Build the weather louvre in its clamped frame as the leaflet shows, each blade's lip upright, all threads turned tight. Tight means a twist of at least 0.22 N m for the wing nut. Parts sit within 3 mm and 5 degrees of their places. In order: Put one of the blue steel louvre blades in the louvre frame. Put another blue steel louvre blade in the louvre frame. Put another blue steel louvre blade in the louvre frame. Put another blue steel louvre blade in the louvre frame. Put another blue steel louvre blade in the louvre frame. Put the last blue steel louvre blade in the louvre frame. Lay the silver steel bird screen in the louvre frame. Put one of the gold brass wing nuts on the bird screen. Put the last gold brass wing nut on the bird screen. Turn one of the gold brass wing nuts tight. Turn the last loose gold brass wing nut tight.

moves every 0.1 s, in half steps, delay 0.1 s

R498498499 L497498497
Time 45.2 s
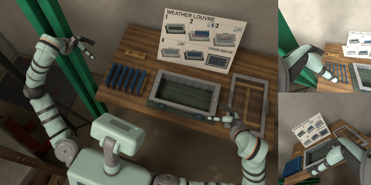C563 R559698324429543555570538560081t513490603i518589604m503590605e585736251 L438685394567574495516479404080t513510603i518411604m503411605e370709360

R498492496 L498492496
R496482492e496482486 L498482493e495482491
R496472492501500498500e493468477 L496470492501500498500e488466483
R495462491e493458474 L493460489e488456480
R495458493e491450472 L495456493e491450480
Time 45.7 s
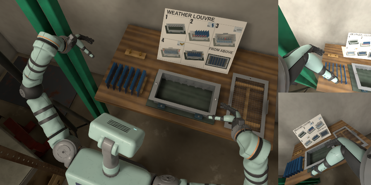C563 R558692322429543555570537561081t513490603i518589604m503590605e584729246 L438679392568573496516480403080t513510603i518411604m503411605e368702356

R498450496500500500500e490438468 L497450497e495444481
R500444497e486428466 L498444499502500501500e499440482
R500444500e485428467 L498446499e501442483
R500452500e489438473 L498452499e500448484
R498458499e489444476 L497458500e498454486
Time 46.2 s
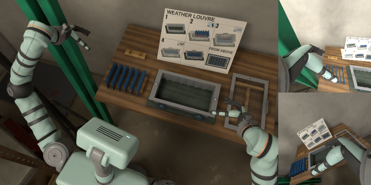C563 R558678322429543555570537561081t513490603i518589604m503590605e580709238 L437665392567574496516480403080t513510603i518411604m503411605e367685350

R498462499e490448477 L498462499e499458489
R498460499e490444477 L498460499e499458489
R498460499e490444477 L498460499e499456489
R497460497e490442477 L498458499e499456489
R497458497e489440478 L498458499e500454490
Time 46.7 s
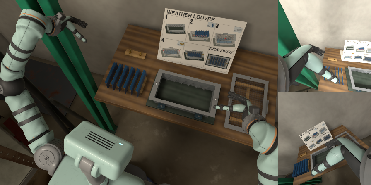C563 R558667322429543555570537561081t513490603i518589604m503590605e577693231 L438654392567574496516480403080t513510603i518411604m503411605e367672346

R500454497e493442487 L498456499e503452490
R501454498e497452495 L499456502e503452490
R500458500e498458499 L499458502e503454490
R500462500e500464503 L499460502e502458491
R498460499e502464504 L499460502e503458493
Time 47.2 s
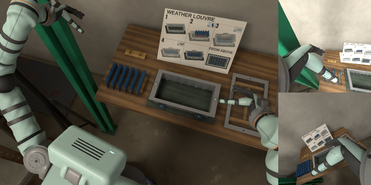C563 R559655323429543555570537561081t513490603i518589604m503590605e576679229 L438641393567574496516480403080t513510603i518411604m503411605e367659343

R497456500e501460506 L498456499e503456493
R497456500e499460504 L498458499e503456493
R500460500e499462504 L499460502498500499500e505458494
R499462502e500462503 L499464502e504460495
R499468502e498460496 L500470500e499462494
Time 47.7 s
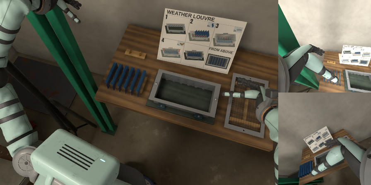C563 R559645323429543555570538561081t513490603i518589604m503590605e576668230 L438632393568574495516479403080t513510603i518411604m503411605e368647341

R500478500e499468494 L500478500e498472496
R498488499e500484500 L497488500
R497494500499500502500 L497494500
hold
R498496499
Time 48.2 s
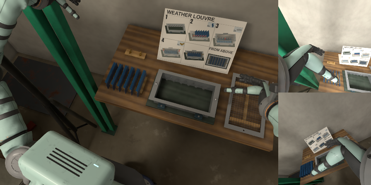C563 R559642324428543555570539561081t513490603i518589604m503590605e576664229 L438630394568573495516479403080t513510603i518411604m503411605e367643340

hold
hold
hold
R490494500502500501500
R482496509504496508500e501502506
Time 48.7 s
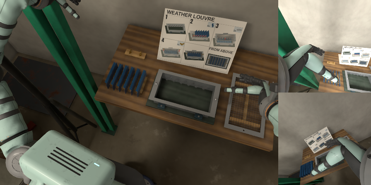C563 R558642324428542555569539561081t513490603i518589604m503590605e576664229 L438629394568573495516479403080t513510603i518411604m503411605e367643340

R473494517507494516500e502506510
R462492521511492524500e504510514
R450490527512490533500e505512517
R442486528512488543500e505514522
R438480529512486556500e506516525
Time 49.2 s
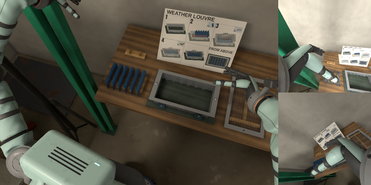C563 R547640331416516551552549570081t513490603i518589604m503590605e577667233 L438629394568574495516479403080t513510603i518411604m503411605e367643340

R436472531511486566500e506520528
R439470531508488579500e506526531
R446468531502488589500e506530531
R464468532496490600500e505532532
R481474536488492611500e505536535
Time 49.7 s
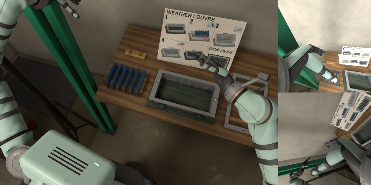C563 R533630340426447542496565576081t513490603i518589604m503590605e578673240 L438629394568573495516479403080t513510603i518411604m503411605e367643340

R500488541479494619500e503540538
R518510551469498624500e500538538
R532544559459502627500e498540537
R536578560452506626500e495542537
R532618556442510623500
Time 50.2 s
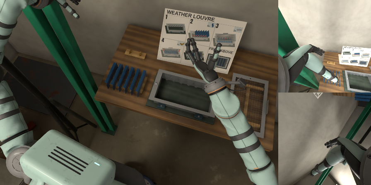C563 R541638357514426565428537558081t513490603i518589604m503590605e578684250 L438629394568573495516479403080t513510603i518411604m503411605e367643340

R521650548436516618500
R509672530432524607500
R501680508427530593500
R498672486427536575500
R496652463428538557500
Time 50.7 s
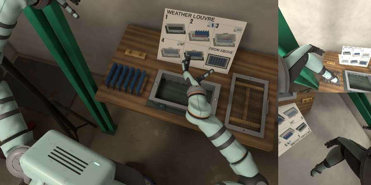C563 R546688363567518572426501568081t513490603i518589604m503590605e575695259 L438629394568573495516479403080t513510603i518411604m503411605e367643340

R494634447431538544500
R490616436434536531500e490508525
R487596427435532520500e490510525
R488574426443526510500e490510522
R488556432451520504500e491508521
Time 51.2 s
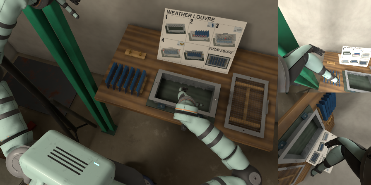C563 R543721344571567522447529580081t513490603i518589604m503590605e573698264 L438629394568573495516479403080t513510603i518411604m503411605e367643340

R489540437454514499500e491506521
R493528445463508495500e491506518
R495518455471506495500e492508514
R498510465477504494500e494502513
R497506475481502495500e496502512
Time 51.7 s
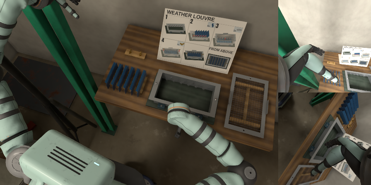C563 R541729329574567494455556570081t513490603i518589604m503590605e571699268 L438629394568573495516479403080t513510603i518411604m503411605e367643340

R498502483487502497500e495504509
R499498492
hold
hold
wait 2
R500496497
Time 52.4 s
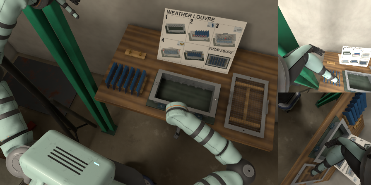C563 R541730327575565489457561567081t513490603i518589604m503590605e571699269 L438629394568573495516479403080t513510603i518411604m503411605e367643340

R498494496
hold
R500496497
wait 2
Rt500503501i500497501m500497500 L505512497498500506500
Rt500509501i500491501m500491500 L513528497497502510500
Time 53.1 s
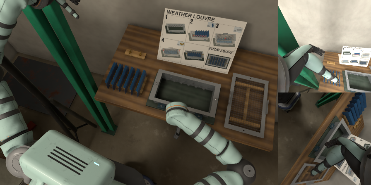C563 R541729327575565489457561567081t513490603i518589604m503590605e571699269 L438630394567574495516479403080t513510603i518411604m503411605e367643340

Rt500512501i500489501m500488500 L522548498496506517500
Rt500512500i500488500m500488500 L532572495493508525500
Rt500511500i500490500m500488500 L536594490489512532500
Rt500511500i500489500m500488500 L536612488489514540500
Rt500513500i500489500m500488500 L529618483489514540500
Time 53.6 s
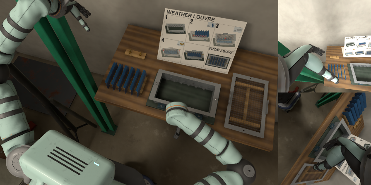C563 R541729327575565489457561567055t513506605i518572606m504573605e571699269 L445651392547587485514476404080t513510603i518411604m503411605e373647345

Rt500511500i500489500m500489500 L522616476487516538500
Rt500508499i500496499m500498499 L513616472486516540500
Rt500499500i500498500m500499500 L505620468486518540500
Rt500499500i500499500m500499500 L499618463484518539500
Rt501510498i500491498m500494499 L493612461484518539500
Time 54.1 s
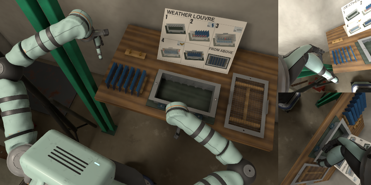C563 R541729327575565489457561567034t513516604i518562605m504563605e571699269 L448689384504594467509467406080t513510603i518411604m503411605e379654350

Rt500502500i500498500m500498500 L482612455483518540500
Rt500507499i500495500m500498500 L473612450482520542500e525538517
Rt499497501i500503501m500501501 L465608448480520541500e520540516
L459600446479520539500e520536514
Ri500503500 L450594441477520541500e520536511
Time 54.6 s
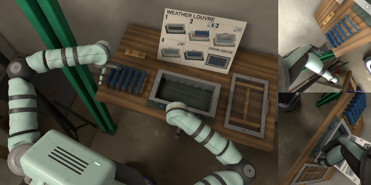C563 R541729327575566489456561567025t513521604i518558605m504560605e571699269 L440717372465583455507455411080t513510603i518411604m503411605e385663354

L441594439478520544500e520536511
Rt500499500 L441598449482518542500e524546512
L446598462487512536500e524560512
L455602476495508529500
L462606490501506524500
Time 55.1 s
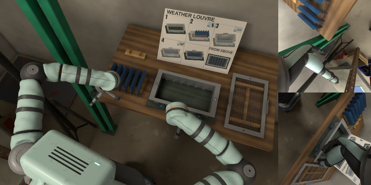C563 R541729327575566489457561567029t512519605i518560605m504560605e571699269 L424744359431554452513444418080t513510603i518411604m503411605e390677357

L465616495506508521500
L465624495511510519500e519602495
L465622492512512517500e513606487
L464616487511516514500e511600480
L465618480511522512500e508602471
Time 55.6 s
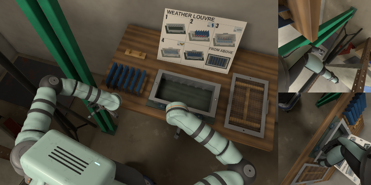C563 R541729327575566489456561567029t512519605i518560605m504560605e571699269 L414777357417541462516453413080t513510603i518411604m503410605e396703354

L467620474511528509500e505604463
L474604471509528505500
L483582473506524502500
L491558480504518501500
L494536485503512500500
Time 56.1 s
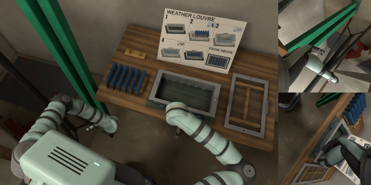C563 R541729327575566489457561567029t512519605i518560605m504560605e571699269 L407806351408536485499460408080t513510603i518411604m503410605e398725345

L496516492501508498500
hold
hold
hold
hold
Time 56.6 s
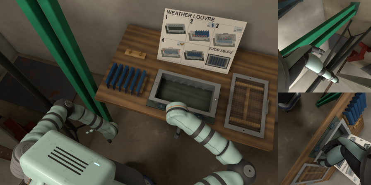C563 R541729327575566489456561567029t512519605i518560605m504560605e571699269 L407809350408537489495461408080t513510603i518411604m503410605e398727344

hold
L498494499
hold
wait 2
Le483514492
Le461534479
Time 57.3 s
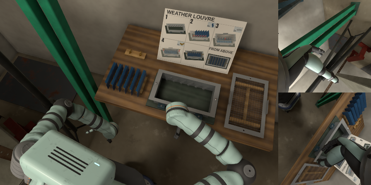C563 R541729327575566489456561567029t512519605i518560605m504560605e571699269 L407809350408537489495461408080t513510603i518411604m503410605e396728343

L497498497e448548466
Le451552455
Le458552450
Le464550445
Le472550442
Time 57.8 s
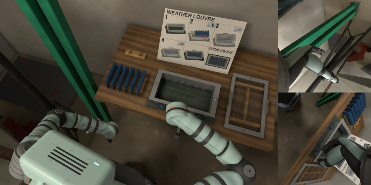C563 R541729327575566489457561567029t512519605i518560605m504560605e571699269 L407809350408537489495460408080t513510603i518411604m503410605e384741331

Le479546440
Le488532454
hold
hold
hold
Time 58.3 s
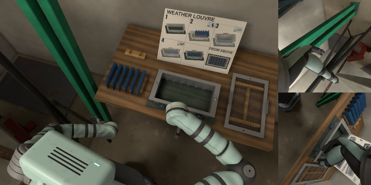C563 R541729327575566489457561567029t512519605i518560605m504560605e571699269 L406809350408537489495460408080t513510603i518411604m503410605e381748322

L539494493499498492500
L578492486498494483500
L592492482498494483500
L586492482500496484500
L551494487499498489500
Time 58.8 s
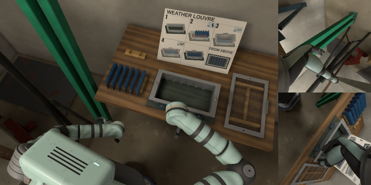C563 R541729327575566489457561567029t512519605i518560605m504560605e571699269 L423808347413546485494460409080t513510603i518411604m503410605e393751320

L514496496
hold
hold
hold
hold
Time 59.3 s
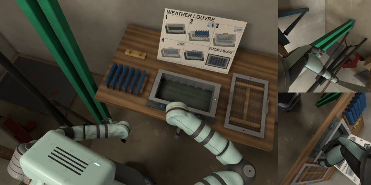C563 R541729327575565489457561567029t512519605i518560605m504560605e571699269 L427808347414549485493460409080t513510603i518411604m503410605e394751319

B501500503
B503501512
B507502524
B511502536
B514503547
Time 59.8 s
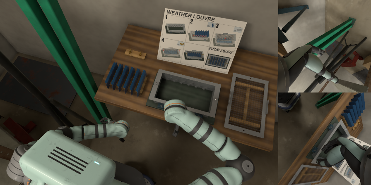C563 R536729336575566495452560564029t512519605i518560605m504560605e570699281 L421808348415549479500460408080t513510603i518411604m503410605e390751319

B517504557
B519505564
B520506570
B521506573
B521506573
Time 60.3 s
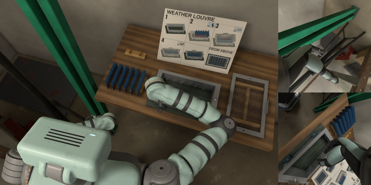C563 R512729368574566514438561549029t512519605i518560605m504560605e558699322 L397808350424549458523460411080t513510603i518411604m503410605e374751314

B521506572
B520505568
B518505562
B516504554
B513503545
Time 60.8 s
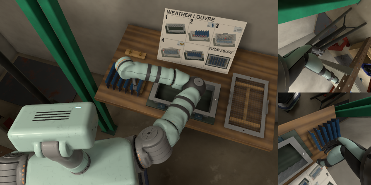C563 R483730390569566530428561533029t512519605i518560605m504560605e536699359 L375808347435549441543460419080t513510603i518411604m503410605e361751305

B510502534
B506502522
B503501509
hold
hold
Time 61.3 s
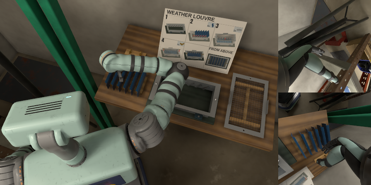C563 R469729397566565537425561527029t512519605i518560605m504560605e529699369 L367808344441549436550460423080t513510603i518411604m503410605e357751302

hold
hold
hold
hold
hold
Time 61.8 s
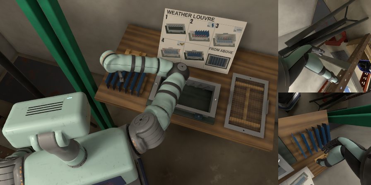C563 R470729397566566537425561527029t512519605i518560605m504560605e529699369 L367808344441549436550460423080t513510603i518411604m503410605e357751302

hold
R489504504
R473516511
R454528522
R439540531
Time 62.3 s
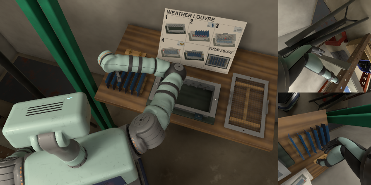C563 R464733400566566536425561527029t512519605i518560605m504560605e523703371 L367808344441549436550460423080t513510603i518411604m503410605e357751302

R431546534
R428548535503498500500
R431548532
R439548528
R450546524e445536492
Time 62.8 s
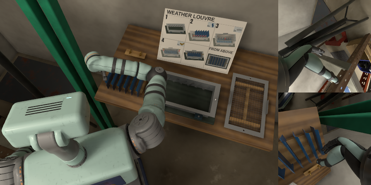C563 R446748410567565536426561527029t512519605i518560605m504560605e503714372 L367808344441549436550460423080t513510603i518411604m503410605e357751302

R461540520
R472530513
R482518506
R493506502
R498500499
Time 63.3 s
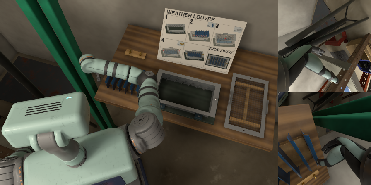C563 R439755413566565537425561527029t512519605i518560605m504560605e495718371 L367808344441549436550460423080t513510603i518411604m503410605e357751302

hold
hold
R505508497t500503500i500498500m500497500
R513518493500498500500t500505500i500496500m500495500
R518520491t500505500i500496500m500494500
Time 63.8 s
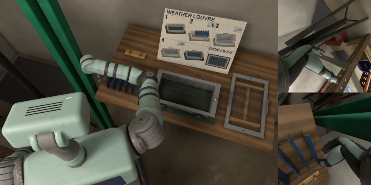C563 R440758413566565538425561526025t513521605i518558605m504558606e497719370 L367808344441549436550460423080t513510603i518411604m503410605e357751302

R515518491t500505500i500495500m500494500
R512512494t500504500i500495500m500494500
R509506495t500504500i500495500m500494500
R504502495t500504500i500495500m500494500
Rt500505500i500495500m500494500
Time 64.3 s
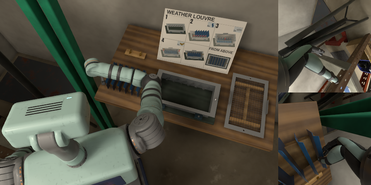C563 R443762412566565538425561526010t513527605i518551605m504549606e500721369 L367808344441549436550460423080t513510603i518411604m503410605e357751302

Rt500505500i500495500m500494500
Rt500505500i500495500m500495500
Rt500505500i500495500
Rt500501500m500498499
Rt501512495i499493497m500495497
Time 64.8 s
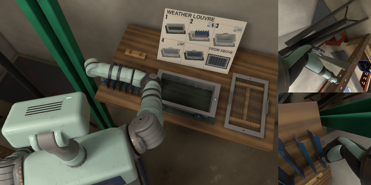C563 R443762412566565538425561526000t513531605i518544606m503544606e500721369 L367808344441549436550460423080t513510603i518411604m503410605e357751302

Rt503523489i499487493m501491495
Rt504530483i499483490m501488493
hold
Rm500487493
Ri499483491
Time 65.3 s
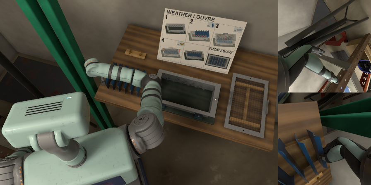C563 R443762412566565538425561526000t512534604i517543604m504543606e500721369 L367808344441549436550460423080t513510603i518411604m503410605e357751302

hold
hold
hold
R498496499
hold
hold
Rt506528485
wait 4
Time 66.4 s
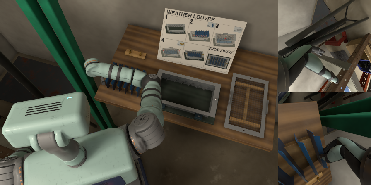C563 R443762412566565538425561526000t513534604i517542604m504543606e500721369 L367808344441549436550460423080t513510603i518411604m503410605e357751302

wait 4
R500488497
R500478497
R500460497500500503500
R500442497502500504500
R503426497502498507500
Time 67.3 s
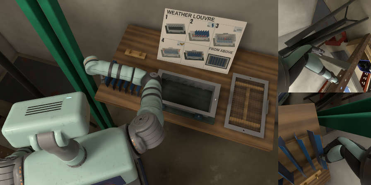C563 R443754412564566539424559526000t514534604i517543605m504541605e501718371 L367808344441549436550460423080t513510603i518411604m503410605e357751302

R508416496502498510500
R527428489503498513500
R550448479503496515500
R577470472505496517500e594506473
R596488467503496518500e613518452
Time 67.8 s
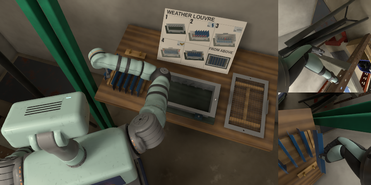C563 R453738408553573543416547525000t515534604i516544605m504541605e517713369 L367808344441549436550460423080t513510603i518411604m503410605e357751302

R604498463505496519500
R604500463505496519500
R604498463502496520500
R604498463502494520500e612492387
R603500462505494519500e600490373
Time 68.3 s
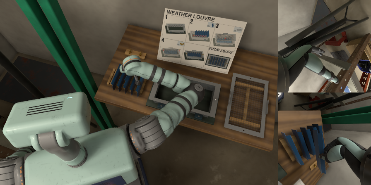C563 R481738399535580548406528522000t515534604i516544605m504541605e551713345 L367808344441549436550460423080t513510603i518411604m503410605e357751302

R601500464505496519500e585488366
R601498464505496519500e563498361
R600496465506496518500e539516362
R601498464506496518500e517528367
R601498464505496519500e501530380
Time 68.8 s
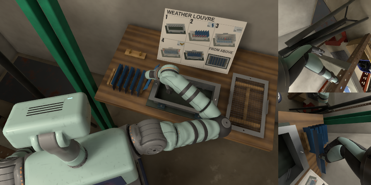C563 R509738389516582554402508517000t515534604i516544605m504541605e565715306 L367808344441549436550460423080t513510603i518411604m503410605e357751303

R599502467503496518500e491530400
R592506469505496517500
R577514472503498513500
R559520478501500508500
R538518485
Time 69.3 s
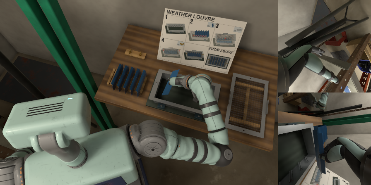C563 R532741382503581558401493514000t515534604i516544605m504540605e562722286 L367808344441549436550460423080t513510603i518411604m503410605e357750303

R520512491
R507506495500500500500
R500500497
hold
hold
R498498499498486496500
